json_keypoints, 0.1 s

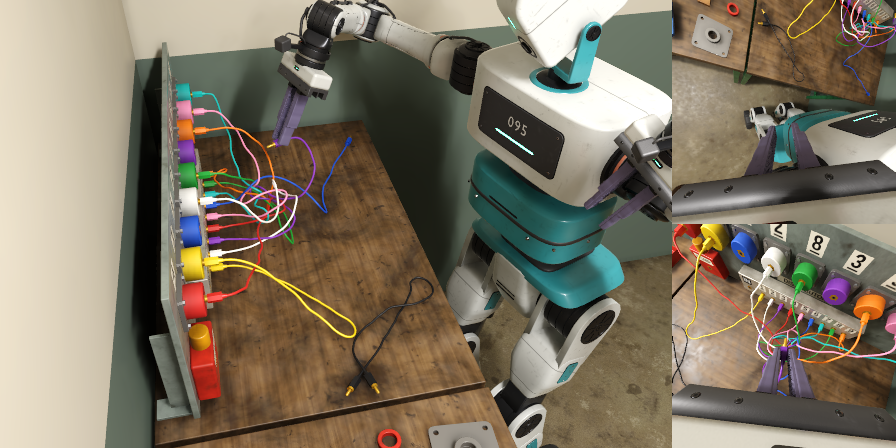R 455 -358 249, 44 2 -90, 4 -100 0, 14. L 164 221 339, 3 -41 -91, 4 -91 41, 28. Base. Camera 896 660 953, -37 -66 -65, -87 49 0
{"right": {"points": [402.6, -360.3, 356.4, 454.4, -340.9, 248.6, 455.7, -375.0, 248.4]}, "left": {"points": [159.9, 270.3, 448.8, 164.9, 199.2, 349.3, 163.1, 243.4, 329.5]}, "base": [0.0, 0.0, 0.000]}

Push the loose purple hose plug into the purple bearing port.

{"right": {"points": [436.3, -391.7, 350.1, 493.9, -390.0, 244.3, 490.8, -409.9, 244.2]}, "left": {"points": [160.2, 270.1, 448.8, 165.2, 199.0, 349.3, 163.4, 243.4, 329.4]}}
